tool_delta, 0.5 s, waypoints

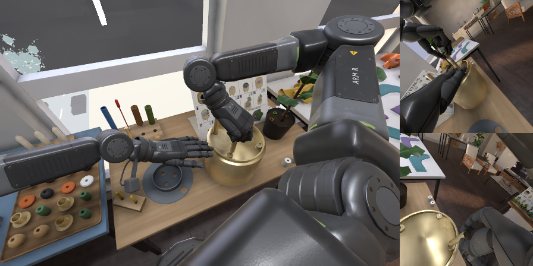R 115 382 325, 9 99 15, 85 0 -53, 10, tips 15 35 124, 23 60 125, 7 60 125, -10 43 56, -22 42 51. L -46 473 261, 23 97 7, -91 24 -34, 29, tips 56 -104 75, 27 -143 97, 4 -153 102, -17 -145 98, -40 -123 85. Base. Head -38 48. Camera 679, 1 76 65, 100 -2 0

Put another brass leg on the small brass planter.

R500500500500500500490t501516495i498490496m500491496r500500500l500500500 L444422559501498499499t500500500i500500500m500500500r500500500l500500500 B500500500
